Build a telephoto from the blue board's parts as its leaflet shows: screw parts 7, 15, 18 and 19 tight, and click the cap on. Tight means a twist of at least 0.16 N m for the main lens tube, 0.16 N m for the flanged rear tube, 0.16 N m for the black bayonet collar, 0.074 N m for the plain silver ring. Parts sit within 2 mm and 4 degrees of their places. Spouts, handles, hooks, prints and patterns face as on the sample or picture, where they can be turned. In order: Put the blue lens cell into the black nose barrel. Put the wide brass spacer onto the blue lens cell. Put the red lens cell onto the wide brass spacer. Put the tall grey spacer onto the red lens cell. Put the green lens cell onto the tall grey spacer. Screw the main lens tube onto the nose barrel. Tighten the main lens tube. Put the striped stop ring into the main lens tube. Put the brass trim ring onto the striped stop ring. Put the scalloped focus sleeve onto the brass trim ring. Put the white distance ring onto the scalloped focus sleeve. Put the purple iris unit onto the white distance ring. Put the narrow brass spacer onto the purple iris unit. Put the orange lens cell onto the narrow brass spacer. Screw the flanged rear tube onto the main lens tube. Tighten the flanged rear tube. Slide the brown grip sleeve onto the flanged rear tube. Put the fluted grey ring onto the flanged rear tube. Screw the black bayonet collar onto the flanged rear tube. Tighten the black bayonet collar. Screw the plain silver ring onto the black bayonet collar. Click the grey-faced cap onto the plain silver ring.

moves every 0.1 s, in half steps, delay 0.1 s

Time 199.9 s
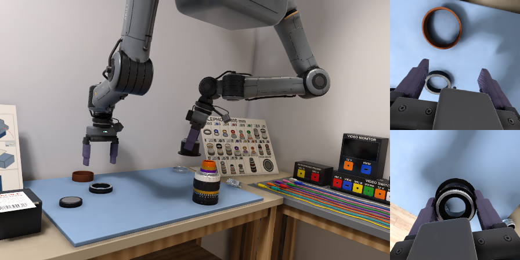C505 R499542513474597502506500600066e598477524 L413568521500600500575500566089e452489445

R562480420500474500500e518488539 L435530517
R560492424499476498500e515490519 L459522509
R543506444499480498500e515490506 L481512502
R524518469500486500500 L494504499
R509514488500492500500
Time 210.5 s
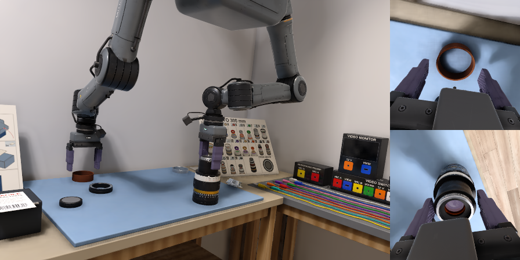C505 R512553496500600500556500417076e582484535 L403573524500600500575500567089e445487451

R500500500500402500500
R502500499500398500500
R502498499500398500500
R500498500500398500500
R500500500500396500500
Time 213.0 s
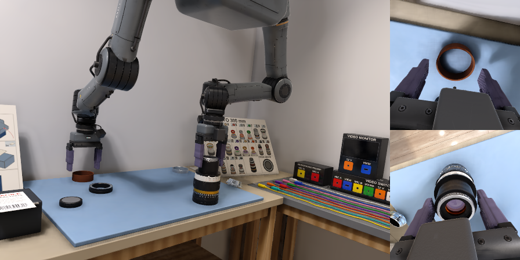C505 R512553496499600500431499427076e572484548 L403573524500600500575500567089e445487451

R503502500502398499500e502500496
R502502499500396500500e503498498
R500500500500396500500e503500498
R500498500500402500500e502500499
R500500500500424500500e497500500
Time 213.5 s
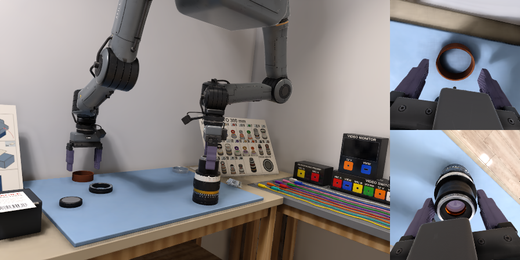C505 R513553496500600500521500402076e573484547 L403573524500600500575500567089e445487451

R500500500500452500500e500500500
R498500501500476500500
hold
R500500500
R500500500500502500477
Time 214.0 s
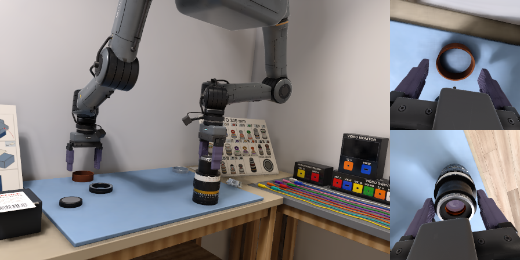C505 R512553496500600500543500410076e573484546 L403573524500600500575500567089e445487451

hold
R500500500500500500500
hold
hold
hold
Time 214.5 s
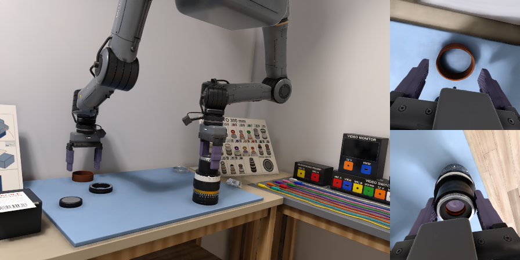C505 R512553496500600500543500410066e573484546 L403573524500600500575500567089e445487451

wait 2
R500502500500532500500
R500502500500566500500
R500504500500586500500
R500504500500598500500
R500504500500604500500
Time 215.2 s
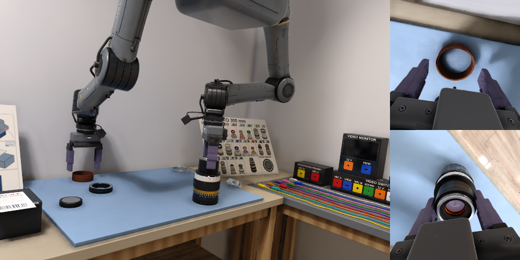C505 R512553496500600500494500400066e578482547 L403573524500600500575500567089e445487451

R500504500500606500500
R500504500499606498500
R501504502499606498500
R501504502500606500500
R501504502500606500500
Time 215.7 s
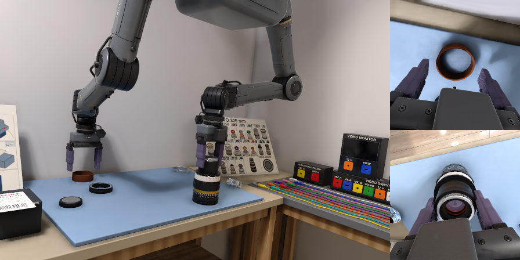C505 R512554495500600500413500451066e583481547 L403573524500600500575500567089e445487451

R501504502500606500500
R501504502500604500500
R501504502500604500500
R501504502500606500500
R501504502500606500500
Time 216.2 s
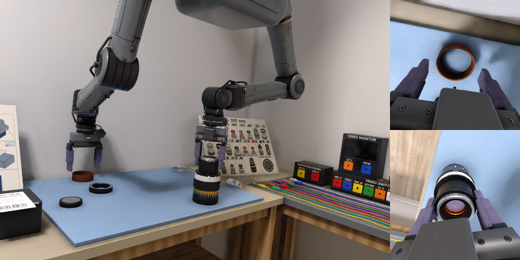C505 R512554495500600500411500546066e585480546 L403573524500600500575500567089e445487451

R501504502500606500500
R501504502500606500500
R501504502500604500500
R501504502500604500500
R503504500500606500500e496508478
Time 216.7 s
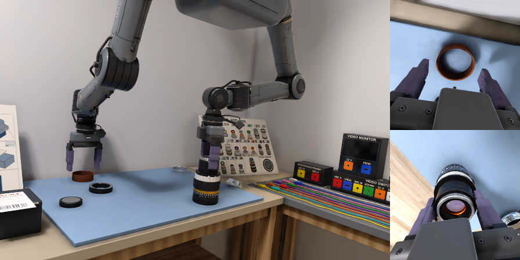C505 R512554495500600500490500599066e585481544 L403573524500600500575500567089e445487451

R503504500500606500500
R503504500500606500500
R503504500500606500500
R503504500500604500500
R502504499500604500500
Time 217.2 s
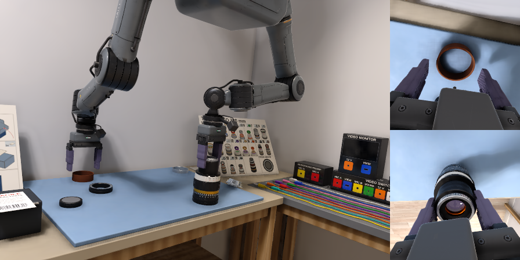C505 R512554496500600501578500563066e582483538 L403573524500600500575500567089e445487451

R502504499499606498500
R502504499498606501500e513500457
R502504499500606500500e513498480
R502504499500604500500e508498491
R502504499500604500500e508498494
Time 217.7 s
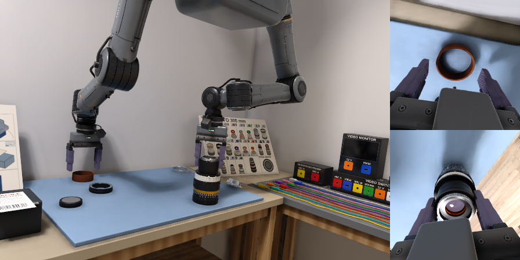C505 R512554496500600500595500469066e582484532 L403573524500600500575500567089e445487451

R502502499500606500500e506498495
R500502500500600500500e507498492
R500502500500576500500e505500494
R500502500500550500510e504500495
R500502500500526500500
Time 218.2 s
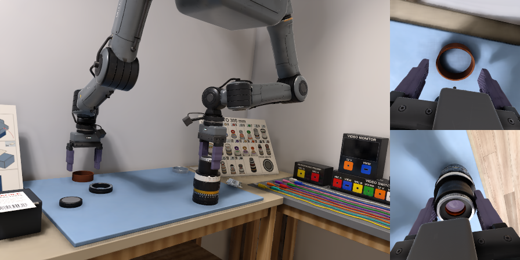C505 R513554496500600500540500408066e582484531 L403573524500600500575500567089e445487451

R500500500e501498507
hold
hold
hold
hold
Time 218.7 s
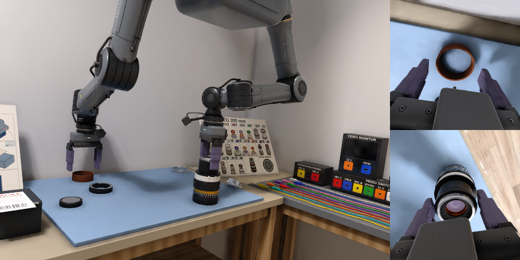C505 R513554496500600500534500406076e582484532 L403573524500600500575500567089e445487451

hold
hold
R500500500500466500500
R500500500500432500500
R498500501500410500500
R500500500500398500500
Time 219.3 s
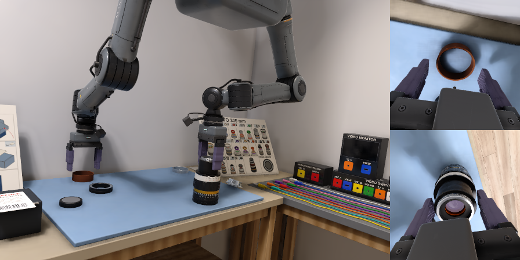C505 R512554496500600500563500422076e582483537 L403573524500600500575500567089e445487451

R502500499500392500500
R502498499500392500500
R500498500498392501500
R500500500497394500500
R502500499499394498500
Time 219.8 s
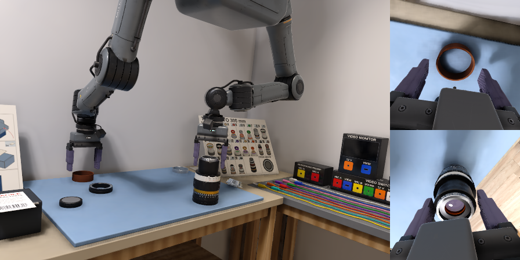C505 R513554496500600500599500515076e585481543 L403573524500600500575500567089e445487451

R499500498500392500500
R498500501500392500500
R500500500500392500500
R499500498500392500500
R499500498500392500500
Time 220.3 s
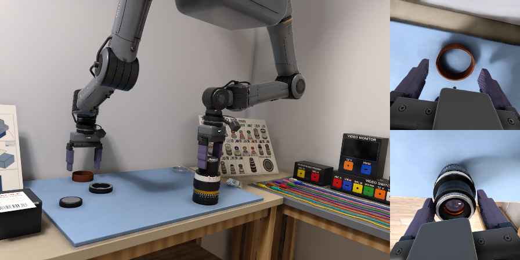C505 R513554496500600501538499593076e585480547 L403573524500600500575500567089e445487451

R500500500499394498500
R500500500499392498500
R502500499500392500500
R500500500500392500500
R500500500500392500500
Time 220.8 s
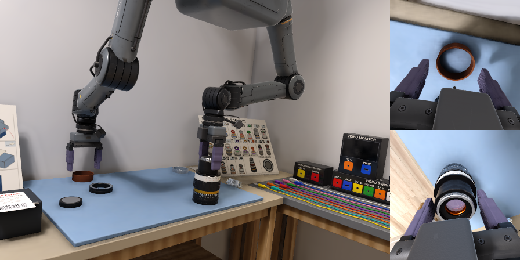C505 R512554496500600501440499580076e583480547 L403573524500600500575500567089e445487451

R500500497499392498500
R500500500500394500500
R502500499500394500500e468510502
R501500502500392500500
R500502500500392500500
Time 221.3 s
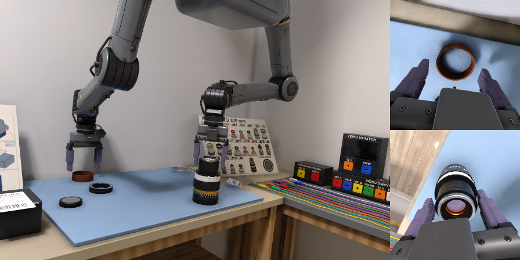C505 R513554496499600500401499489076e576483548 L403573524500600500575500567089e445487451

R500502500502392499500e469510499
R500500500502392499500e485506491
R500500497499392498500e497502492
R501502502499392498500e500500497
R501500502500392500500e502502499
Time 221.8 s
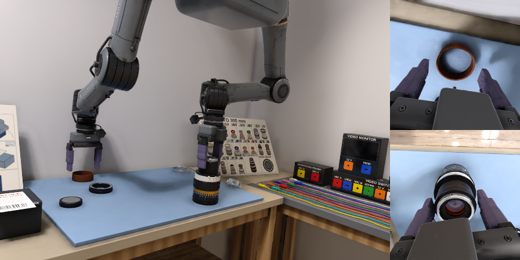C505 R512554496500600500459500409076e571484548 L403573524500600500575500567089e445487451

R500500500500398500500e502502499
R499500498500422500500e503500498
R500500500500450500500e506500498
R501500502500476500500
hold
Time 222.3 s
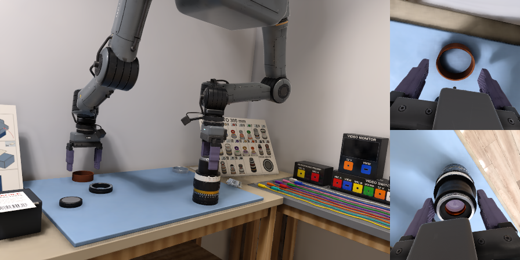C505 R513554496500600500530500405076e572484547 L403573524500600500575500567089e445487451

hold
R499500498500500500476
hold
hold
hold
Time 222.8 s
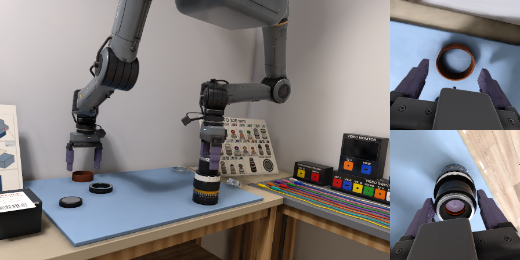C505 R512554496500600500531500405066e572484547 L403573524500600500575500567089e445487451

hold
hold
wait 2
R500502500500532500500 L500508503
R500502500500568500500 L498518504
R500504500500590500500 L497526502
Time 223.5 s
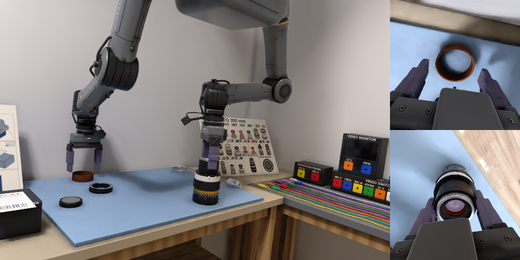C505 R512554496500600500507500400066e574483547 L403575525500600500575500567089e444487452

R500504500500602500500 L497530500
R500504500500606500500 L500526500
R500506500500608500500 L500518500500500500470
R500506500499608498500 L500510500
R500506500499608498500
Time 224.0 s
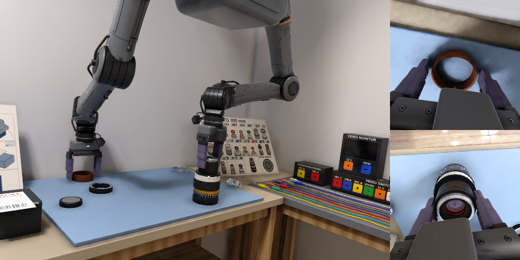C505 R512554496500600500421500439066e582481547 L402581525500600500575500567089e442486455

R500506500500608500500
R500506500500608500500
R501506502500608500500
R501506502500608500500
R500506500500608500500
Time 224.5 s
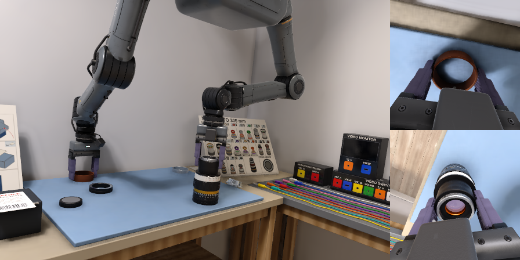C505 R512554496500600500407500536066e585480546 L402581525500600500575500567072e442486455

R500506500500608500500
R501506502500608500500
R501506502500608500500
R501506502500610500500
R501506502500608500500
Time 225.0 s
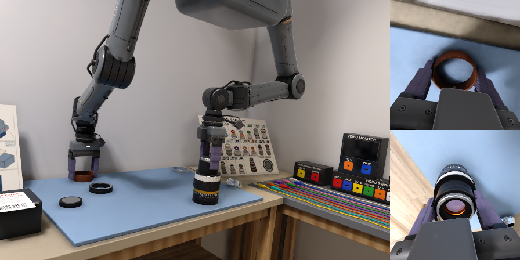C505 R512554496500600500481500598066e585480545 L402581525500600500575500567072e442486454

R501506502500606500500
R501506502500608500500e500508464
R500508500500608500500
R500508500500608500500
R502508499500608500500
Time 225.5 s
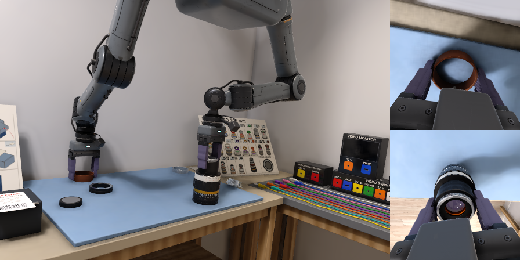C505 R512554496500600500574500568066e583482538 L402581525500600500575500567072e442486455

R502508499500608500500
R500508500500608500500e511506436
R502508499500608500500e516502445
R503508500500608500500e514498466
R503508500500608500500e513498477
